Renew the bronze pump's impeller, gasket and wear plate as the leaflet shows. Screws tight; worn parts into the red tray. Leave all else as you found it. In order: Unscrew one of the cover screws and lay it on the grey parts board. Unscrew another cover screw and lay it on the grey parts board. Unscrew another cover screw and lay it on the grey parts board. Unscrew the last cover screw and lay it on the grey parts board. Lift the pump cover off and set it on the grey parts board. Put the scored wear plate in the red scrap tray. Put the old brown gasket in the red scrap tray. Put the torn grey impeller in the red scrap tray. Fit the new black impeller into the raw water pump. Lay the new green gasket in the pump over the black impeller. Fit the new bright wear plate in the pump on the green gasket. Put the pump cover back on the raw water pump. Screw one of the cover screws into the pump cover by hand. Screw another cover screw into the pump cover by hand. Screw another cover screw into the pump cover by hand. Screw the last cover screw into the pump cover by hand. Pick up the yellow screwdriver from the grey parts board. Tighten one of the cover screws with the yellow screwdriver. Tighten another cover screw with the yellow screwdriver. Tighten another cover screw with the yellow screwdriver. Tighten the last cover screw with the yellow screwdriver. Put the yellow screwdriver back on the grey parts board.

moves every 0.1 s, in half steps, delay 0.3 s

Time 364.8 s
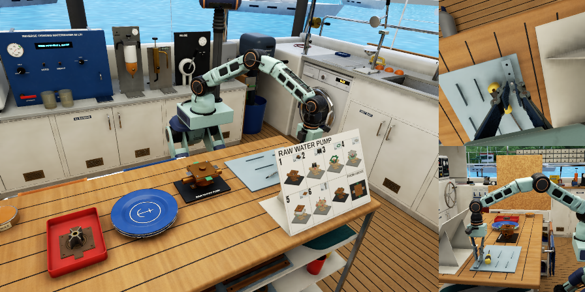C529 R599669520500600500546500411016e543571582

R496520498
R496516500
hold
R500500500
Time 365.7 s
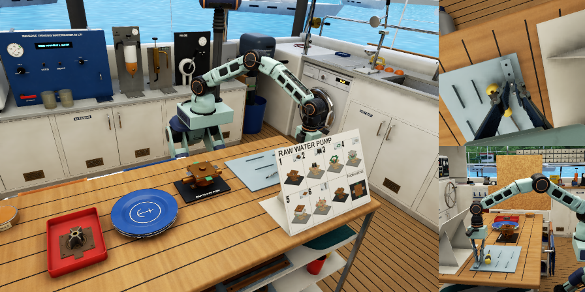C529 R599672520500600500546500411016e543571581

hold
hold
hold
hold
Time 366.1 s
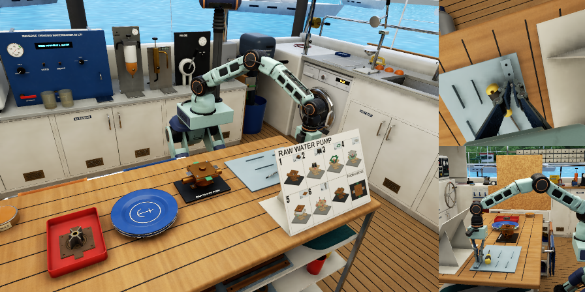C529 R599672520500600500546500411008e543571581

R500490500
R500476500
R500454500
R500436500
R494410498500494500500
R484396497500484500500
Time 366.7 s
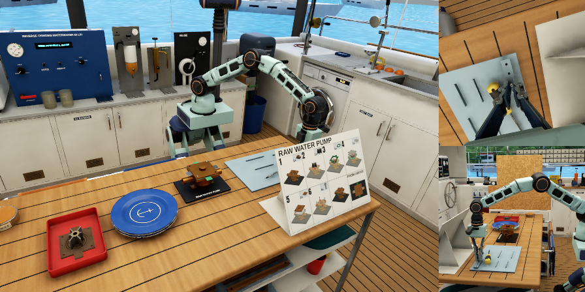C529 R599667520500600500546500411008e542569582

R457414491500460500500
R431450484500434502500
R410480480500412502500
R400494478500402502500
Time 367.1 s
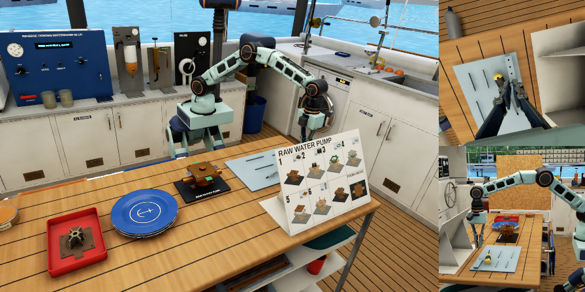C529 R595648519501600499559499419008e536561584

R394500477500396502500
R394500477500394500500
R396500477500396500500
R394500477500396502500
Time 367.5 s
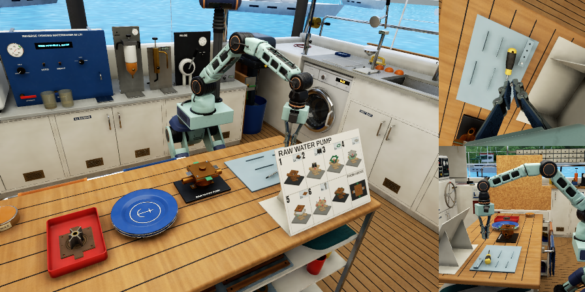C529 R573645515500600499597499477008e522552583

R392500477500394502500
R394500477500394502500
R394500477500394502500
R394500477498394502500
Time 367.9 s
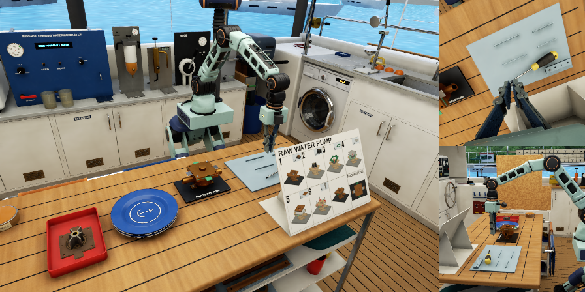C529 R551645510501600500585499552008e507546581

R396500477498396500500
R396500477500396500500
R392502477500394502500
R392502477500394502500
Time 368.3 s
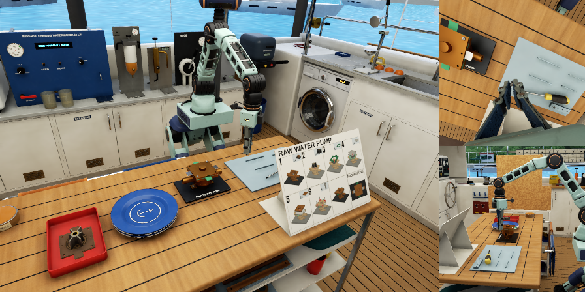C529 R528645505501600500524500597008e494544580

R394500479500396502500
R396500477498396502500
R394500477498394500500
R396500477500396500500
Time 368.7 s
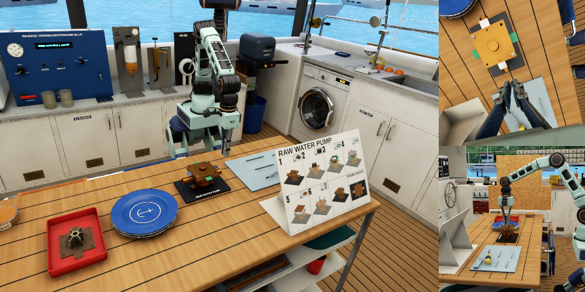C529 R505646500500600501448499585008e482544578

R403500480500404500500
R419504483498418500500
R445518488498444500500
R472530494500470502500
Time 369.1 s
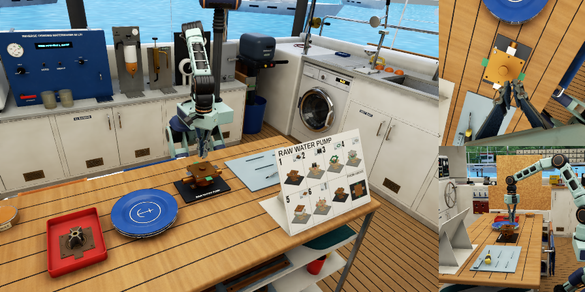C529 R483646495500600501404500527008e469546577

R490524497500488502500e486510493
hold
hold
R500498500500500500500
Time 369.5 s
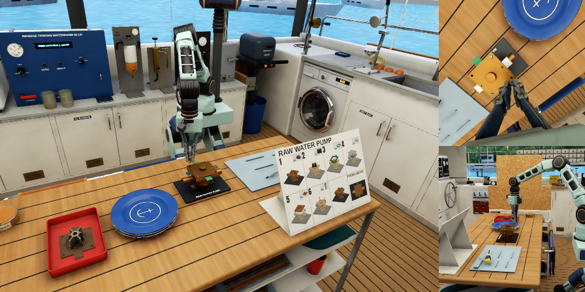C529 R475650493500600500400500498008e464549575

R500500500
R499502492
R499504486
R499506488
Re490506497
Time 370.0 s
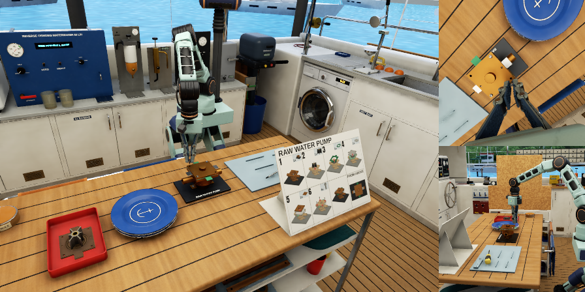C529 R475650493500600500400500498008e463549574

R500504500
R500504502e488504501
R502504500
R500504498
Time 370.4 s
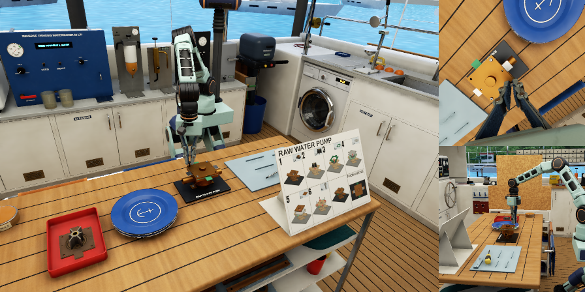C529 R475651491500600500400500498008e462551573

R500508498
R500512500
R500514502
R500514502
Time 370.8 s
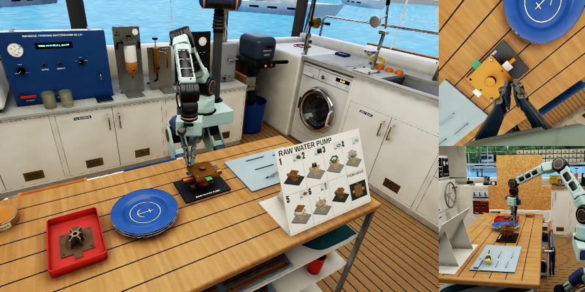C529 R475652491500600500400500498008e461552572

R500508500
hold
hold
R500504500500546498500
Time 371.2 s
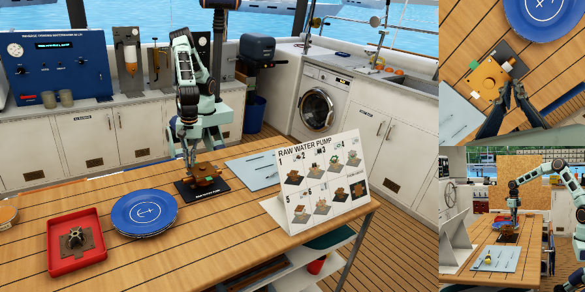C529 R475655491500600500400500498008e461552572

R500504500500594498500
R502504502502614500500
R500504500502616500500
R500504502502616500500
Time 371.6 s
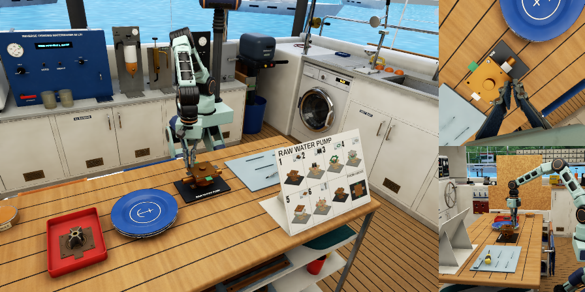C529 R475655491501600500402501521008e463551572

R500504502502618500500
R498504502502618500500
R498504502502618500500
R498504504502618500500
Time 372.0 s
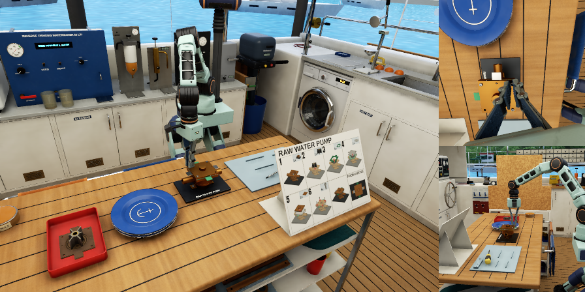C529 R475655491500600500453500588008e469550572

R498504504502616500500
R498506504502616500500
R498506506502616500500
R500506506502616500500
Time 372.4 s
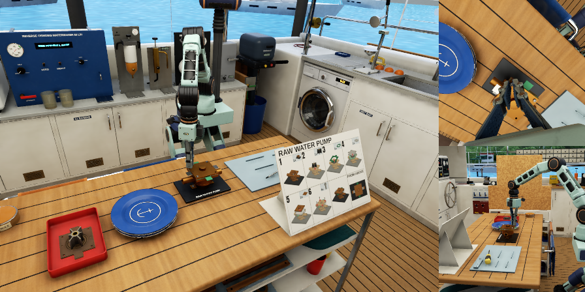C529 R475654491501600500537500593008e475549572

R500506506502616500500
R500506506504618500500
R500506506504618500500
R502506506504616500500
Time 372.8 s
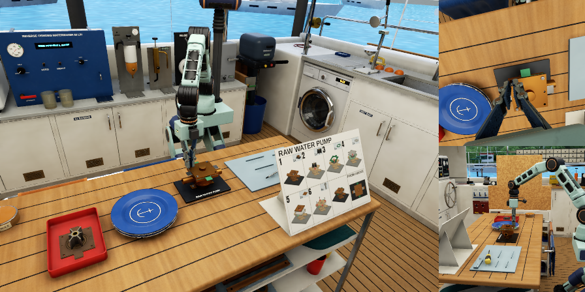C529 R475654491501600499594500533008e481549571

R502506506502616500500
R502506506502616498500
R504508506502616498500
R504508506504616498500
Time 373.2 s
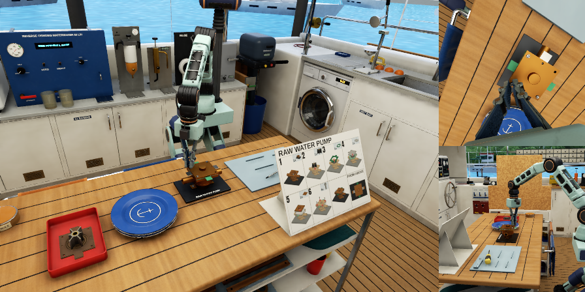C529 R474654491500600499586500449008e487550571

R504508506504616498500
R504508506502618500500
R504508504502616500500
R504508504502616500500
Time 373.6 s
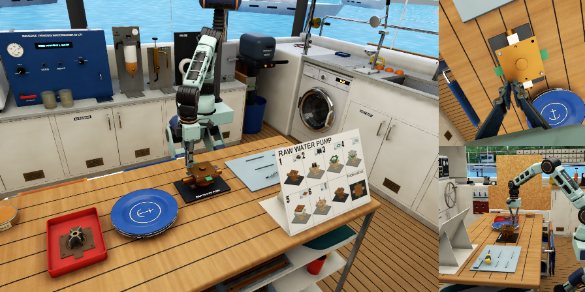C529 R474654491501600500517500401008e493551570

R504508504502618500500
R504508504502616500500
R504508504502616500500
R504508502502618500500
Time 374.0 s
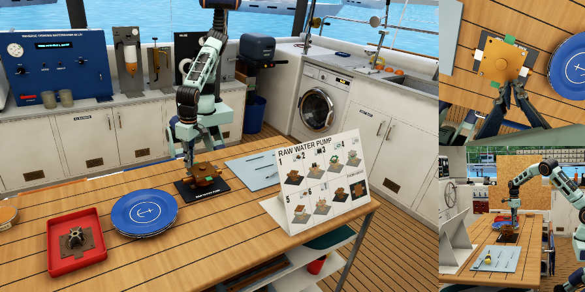C529 R474654491500600500436500423008e500553569

R504508502502610500500
R502508502502568500500
R502508502500524500500
hold
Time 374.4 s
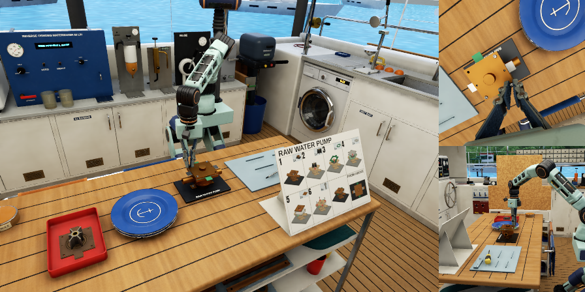C529 R474654491500600500400500499008e506556568

hold
R502508502502500500510
R502508502502500500505
hold
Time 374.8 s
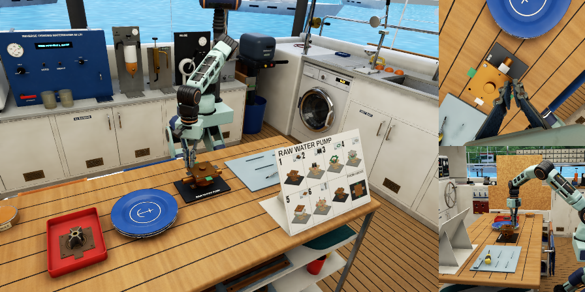C529 R474654491500600499402500519008e507556568

hold
R502510502502492500500
R502508502502450500500
R502508502500406500500
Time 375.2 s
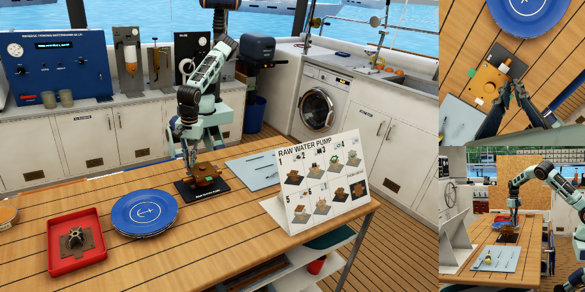C529 R474654491500600500402500519012e507556568

R500506502500386500500
R498506502500380500500
R498506502500378500500
R498504502500380500500
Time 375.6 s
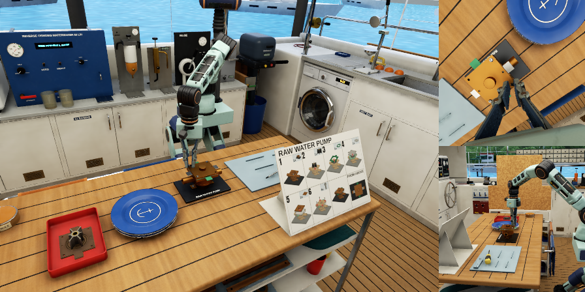C529 R475654491500600500403500474013e503554569

R500504502500380500500
R502504500500378500500
R502504500500380500500
R500504500500382500500
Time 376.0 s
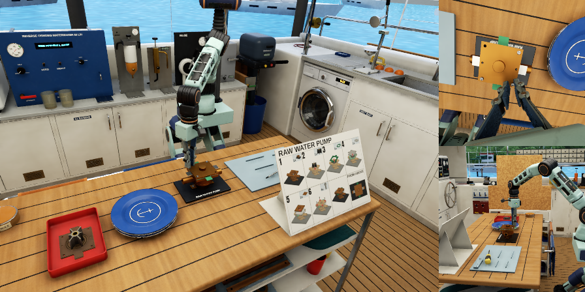C529 R474654491500600500459500409013e496551570

R500504500500382500500
R502504500500382500500
R502504502500382500500
R500504502500382500500
